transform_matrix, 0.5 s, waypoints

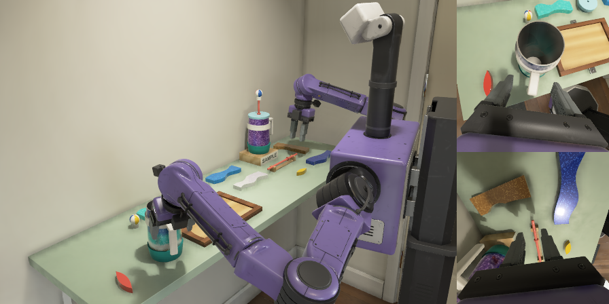R 419 -469 96, 10 8 -99, -97 22 -8, 34. L 454 366 118, 42 -34 -84, -63 -78 0, 77. Base. Camera -101 1101 659, 44 -82 -36, -89 -46 -3
right matrix: -0.209 -0.973 0.098 0.419 -0.973 0.217 0.079 -0.469 -0.098 -0.079 -0.992 0.096; gripper: 0.034
left matrix: 0.655 -0.627 0.422 0.454 -0.525 -0.779 -0.342 0.366 0.544 0.002 -0.839 0.118; gripper: 0.077
base: 0.000 0.000 0.000

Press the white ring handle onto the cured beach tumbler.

left matrix: 0.654 -0.627 0.422 0.454 -0.525 -0.779 -0.342 0.366 0.544 0.002 -0.839 0.119; gripper: 0.086
